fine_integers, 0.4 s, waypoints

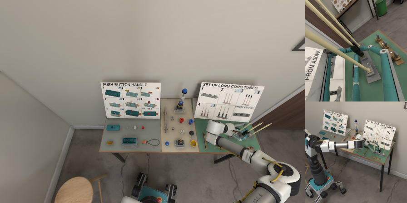R 670 -485 70, 32 -84 -44, -51 23 -83, 21, tips 0 -15 198, 18 10 199, -13 8 198. Base. Camera 146 14 1011, 51 17 -85, 32 -95 -1
67018,-48470,6964,9910,-24509,16576,2117,0,-1528,19845,1818,1022,19932,-1254,790,19839,0,0,0

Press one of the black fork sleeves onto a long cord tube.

66998,-48510,6170,9738,-24562,16601,620,0,-1337,19850,1416,714,19834,-1156,792,19840,4,-40,-3
